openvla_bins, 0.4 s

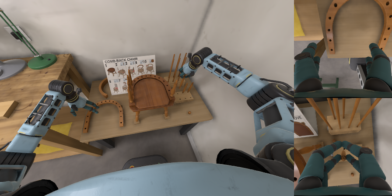R 265 -169 704, -3 17 99, 100 -6 4, 0, tips 19 -8 131, 19 4 131, -19 14 131, -19 -12 131. L -388 82 627, 0 58 81, 99 -11 8, 112, tips 19 66 131, 19 -66 131, -19 -66 131, -19 66 131. Base. Head -8 54. Camera 718, 0 -58 -81

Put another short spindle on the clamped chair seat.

94 120 61 128 123 122 0 128 128 128 128 129 128 128 128 128 128 128 128 128 128 128 128 128 128 255 128 128 128 128 128 128 128 128 128 128 128 128 128 128 128 128 128
